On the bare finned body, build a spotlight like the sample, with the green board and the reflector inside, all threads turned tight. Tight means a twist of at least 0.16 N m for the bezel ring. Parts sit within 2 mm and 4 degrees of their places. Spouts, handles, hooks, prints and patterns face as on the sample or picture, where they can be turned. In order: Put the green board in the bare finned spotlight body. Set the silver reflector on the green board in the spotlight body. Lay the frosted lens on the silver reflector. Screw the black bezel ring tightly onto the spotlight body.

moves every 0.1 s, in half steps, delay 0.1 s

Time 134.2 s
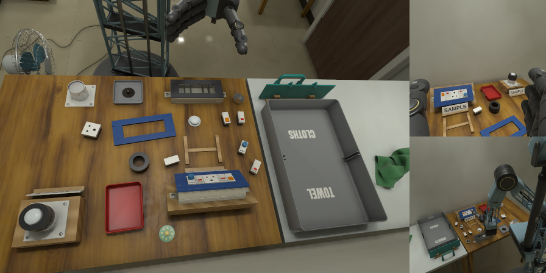C562 R523601373478507403402499522152t500408676i530590678m500590678r470590678e527482458

hold
Ri500503499r500503499
Ri500513494r500513494
Ri500520490r500520490
Ri500528483r500528483
Ri500522485r500522485
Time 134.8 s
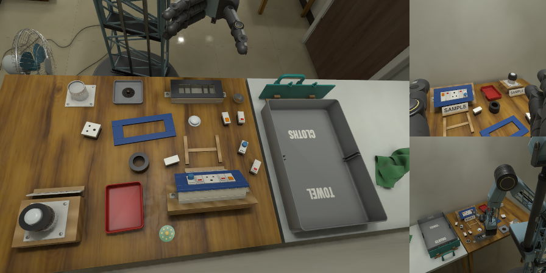C562 R523601373478507403402499522152t500408676i530602673m500590678r470602673e527482458

Ri500512491r500512491
Ri500506495r500506495
hold
hold
R499494496500502498500t500504500m500497500
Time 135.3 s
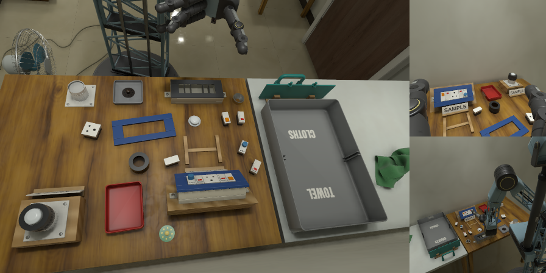C562 R523601373478507403402499522152t500407676i530623658m500590678r470623658e527482458

R498484488499506494500t500507500m500493500
R495484472500512488500t500510500m500490500
R493494454499520482500t500510500m500490500
R495504442498526478500t500510499m500490499
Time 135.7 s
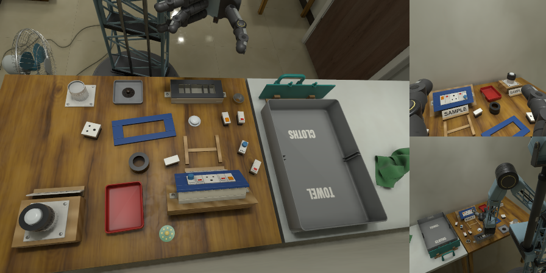C562 R522599372475507403403502525149t500413676i530623658m500585679r470623658e525480457

R495512440499526476500t500508499m500490499
R493514442499526474500t500507500m500490500
R491516443497528474500t500506500m500490500
R493516444497528474500t500507500m500489500
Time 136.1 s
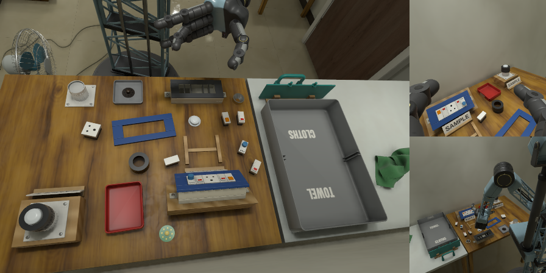C562 R521600359459512410411518543124t500424676i530623658m500571678r470623658e525482448

R495516444499526474500t500507500m500488500
R494516446499526474500t500508500m500488500e497514462
R494516446499526474500t500508499m500488500e497514462
R494518448499526474500t500509499m500489497
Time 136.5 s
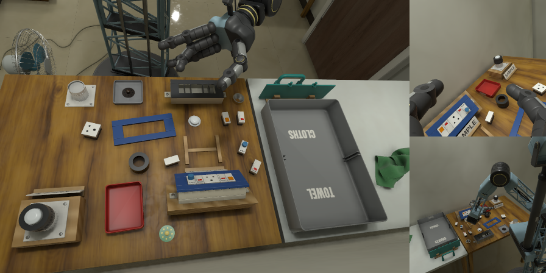C562 R519605346442521421430537561100t500432676i530623658m500556678r470623658e525486439

R492516449499528474500t500509500m500489492
R492516449499526474500t500509500m500489487
R495516450497526474500t500510500m500490485
R493518451497526474500t500510500m500490490
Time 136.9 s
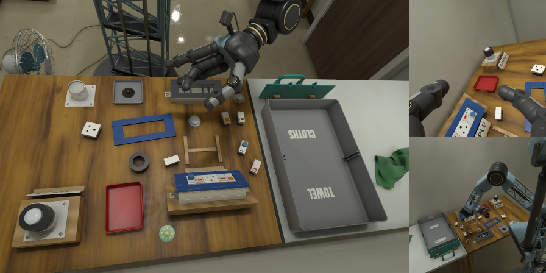C562 R518609336433531433450548572079t500441676i530623658m500542673r470623658e523489429

R492518449499526474500t500510495m500490495
R490516449499526474500t500510490m500490499
R491516451499528474500t500511486m500495500
R491518453499528474500t500510486m500495500
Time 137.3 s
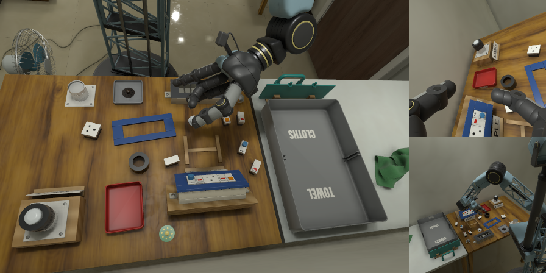C562 R516613324427546449480557580050t500455672i530623658m500528660r470623658e520493418

R491520451497526474500t500510491
R491518451497526474500t500508496m500497500
R491518453499526474500t500507499e477518455
R491518451499526474500t500506500
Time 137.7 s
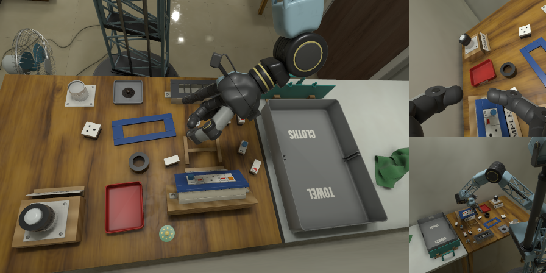C562 R514618314428559464509560580033t500467658i530623658m500523660r470623658e515497407

R491518451497526474500t500506501
R489522453497526472500t500502500i500501499m500497499r500501499
R489522453497526472500t500504498i500498502m500492496r500498502
R489520451499528474500t500502500i500501499m500501500r500501499
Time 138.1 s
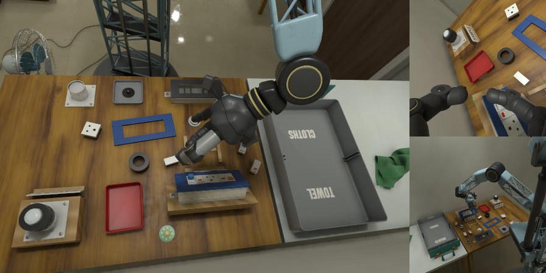C562 R513623304435572477536556574025t500474658i530623658m500522660r470623658e509501397

R491522451499528474500i500502498m500503501r500502498e448526443
R491524451497526474500e431524438
R487524454497526474500i500503497r500503497e421526436
R487524454497526472500e417528438
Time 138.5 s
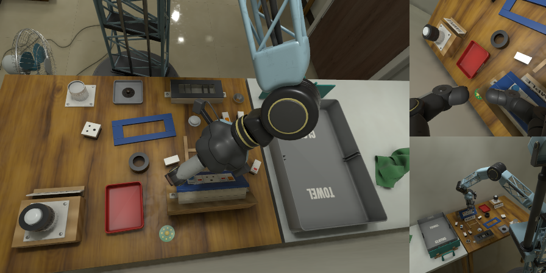C562 R511628293446584489561548563024t500475658i530622659m500522660r470622659e498507385

R489526451499526472500e415534441
R489528451499526472500e416540443
R487530452497528472500i500504496e417544447
R487532452497528474500r500504496e417550451
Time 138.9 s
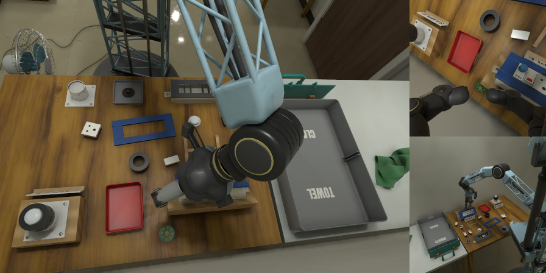C562 R509634283462593497581534548024t500475658i530622659m500523660r470622659e480515372

R489532451497526474500e418554455
R489536453497526472500e427552461
R489540453497526472500e432556466
R490542457497526474500e439556471
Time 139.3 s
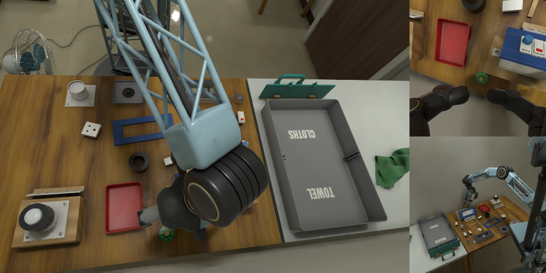C562 R508640274478598501593520531024t500475658i530622659m500523660r470622659e464527362

R491546463497524476500e446554476
R493546475499518482500e456548482
R497544486498508490500e471540487
R501532496497502494500
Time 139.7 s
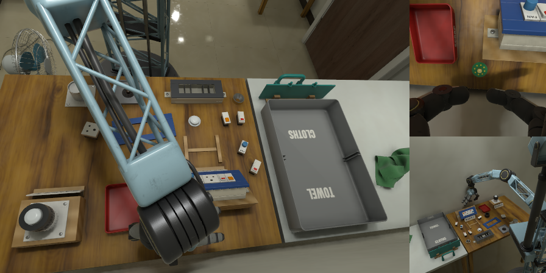C562 R506650264498600503599502510024t500475658i530622659m500523660r470622659e453539356

hold
R500500500500500500500
hold
hold
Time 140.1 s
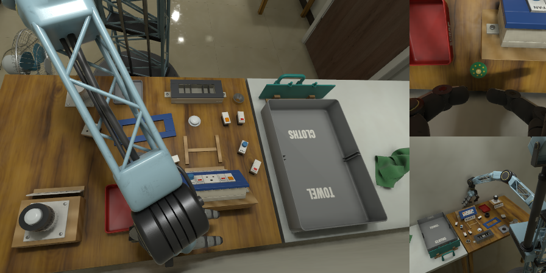C562 R506654264500600502600500509024t500475658i530622659m500523660r470622659e451542355

R500502502
R501522504
R502548502
R505568503
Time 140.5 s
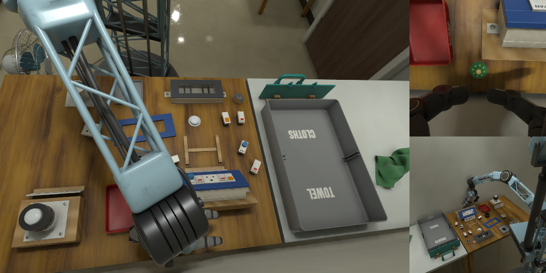C562 R506656264500600502600500509024t500475658i530622659m500523660r470622659e451544355

R505574505
R503566506
R500552502
R498538500
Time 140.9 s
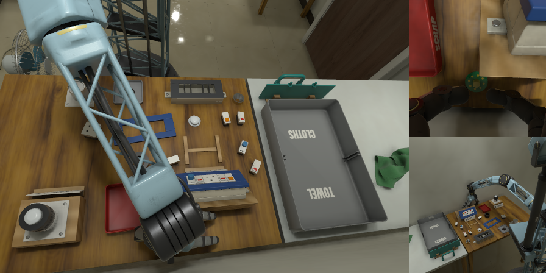C562 R507671265500600503600500509024t500475658i530622659m500523660r470622659e453553354

R498526500
R500514500
hold
hold
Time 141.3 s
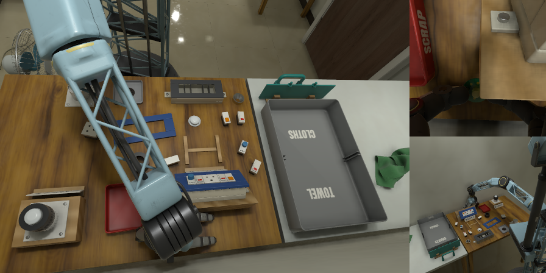C562 R507678265500600503600500509024t500475658i530622659m500523660r470622659e454557353

hold
R498502500t500502500i500502498m500498500r500502498
R498504500t500505500m500495500
R498502500
Rt500504500i500503497m500495500r500503497
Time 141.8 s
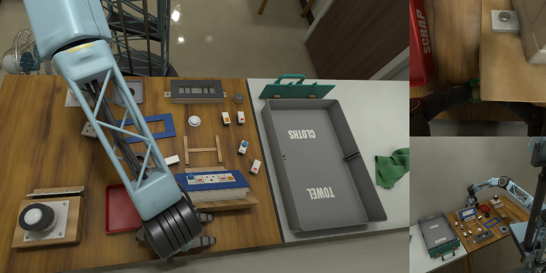C562 R507678265500600502600500509021t500477658i530621660m500521660r470621660e454557353

Rt500503500m500495500
Rt500503500m500495500
Rt500503500m500495500
Rt500499500m500499500
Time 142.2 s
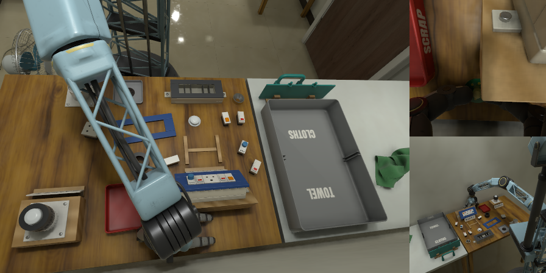C562 R506678265500600502600500509011t500481658i530621661m500515660r470621661e454557353

Rt500500498i500503497m500498498r500503497
Rt500502498i500499500m500495497r500499500
R500498500t500504498i500495504m500494497r500495504
R500484500i500494505r500493505
R498466500t500504498i500494504r500493505
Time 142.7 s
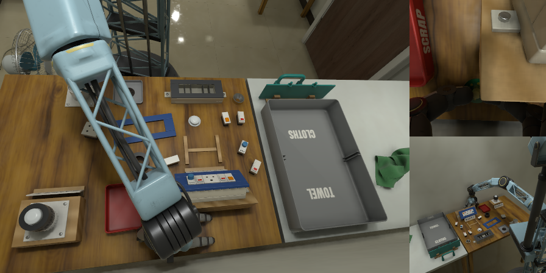C562 R507678265500600502600500509008t500481657i530616664m500513659r470617663e454557353

R498442500i500496503m500494498r500496503
R500422502i500497502
R498404502i500495503r500502499
R497396507t500504498i500497502
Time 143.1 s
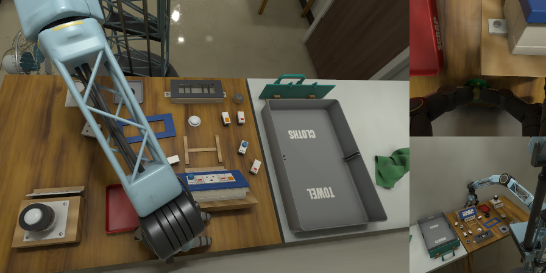C562 R506666265500600502600500509008t500482657i530610669m500513660r470608670e452549354

R490396514500494500500i500497502r500499500
R482400524500488500500i500497502m500494497e474418521
R469410539502484500500i500498501r500498501e461410530
R460422555502484500500r500495503e448410534
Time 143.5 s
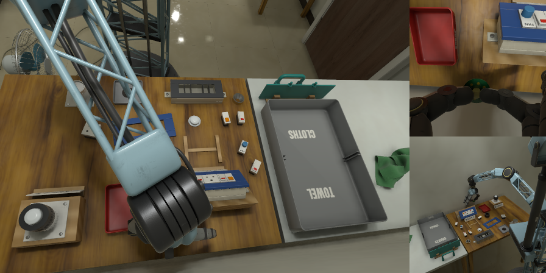C562 R504644268500600501599500514008t500482657i530606672m500513660r470607671e447532358

R448442569502482500500
R442458578502480502500i500498501r500495502
R439474583502480502500
R437486585502480500500i500497501r500497501
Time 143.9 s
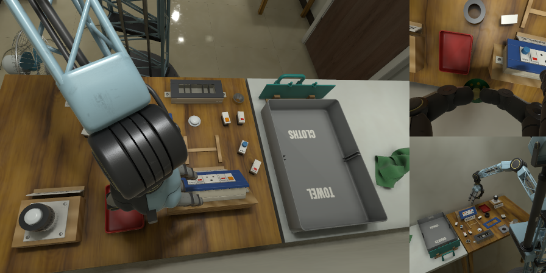C562 R494631281499600501596501527008t500482657i530604672m500513660r470602673e434512367

R435496586502480500500i500497501r500495502
R435502588504480499500i500497501r500494503
R437508587504480499500i500496502
R435512586502480500500i500495502
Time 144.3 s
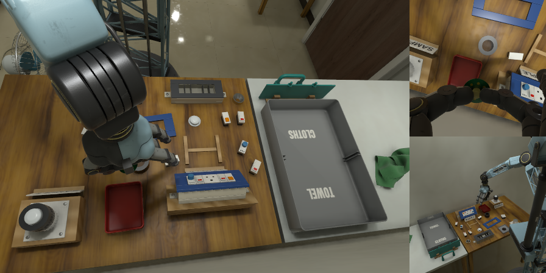C562 R482629298499600501592501540008t500482657i530601674m500513660r470598675e420498378

R435516586502480500500
R437520585502478502500
R439522585502478502500
R438524583502480500500
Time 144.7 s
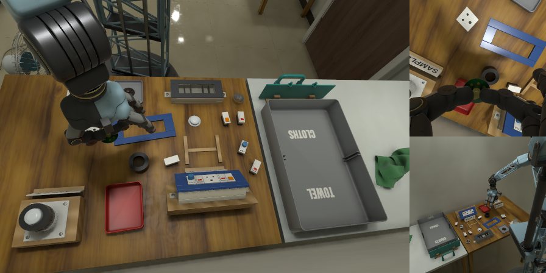C562 R466632319499600501583501556008t500482657i530595676m500513660r470594677e410490388

R438524583502480500500
R438528583502480500500
R440530583502480500500
R439532583502480502500
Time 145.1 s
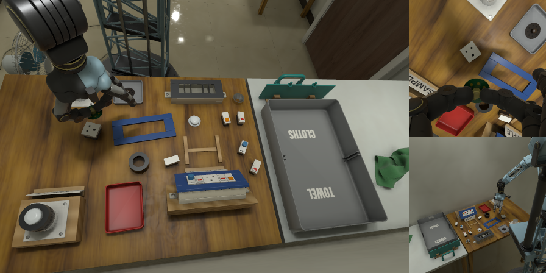C562 R453638337499600501573500568008t500482657i530595676m500513660r470594677e401484397

R438534581502480502500
R442536580502482500500
R442540580500482500500
R442542578500482500500
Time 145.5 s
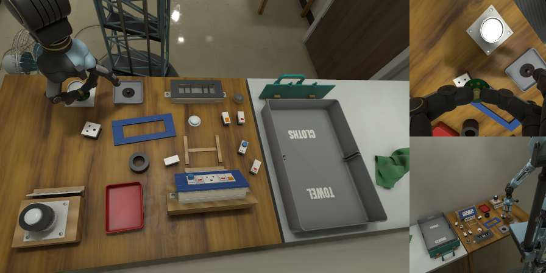C562 R441644352498600501564500577008t500482657i530595676m500513660r470594677e395481404

R448544571502484500500
R454544560502488502500
R469542541500492502500e495514485
R486534523e498518480
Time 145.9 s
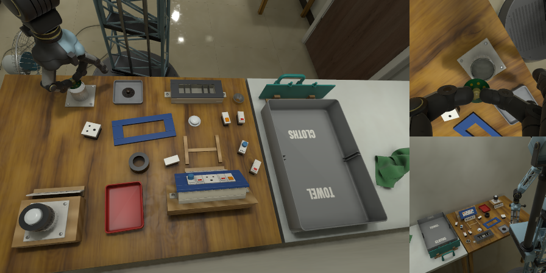C562 R428655370499600501552500585008t500482657i530595676m500513660r470594677e392482406

R494520511e501512485
R498506502e503504493
Re502500498
hold
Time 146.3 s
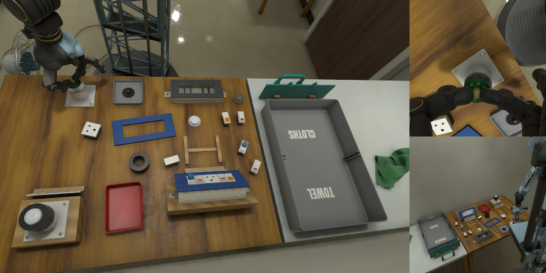C562 R426660373498600501551500586008t500482657i530595676m500513660r470594677e392484403

R500502500
R502510502
R502520502
R502520502
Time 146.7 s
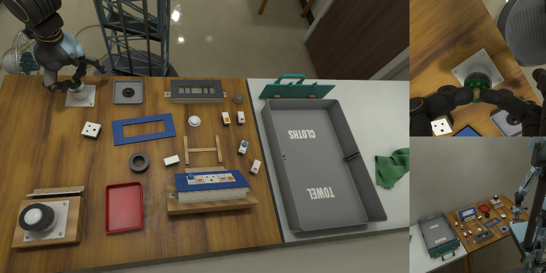C562 R426661373498600501551500586008t500482657i530595676m500513660r470594677e392485402

R502516502500500498500
R500512502
R500510500
R500508498
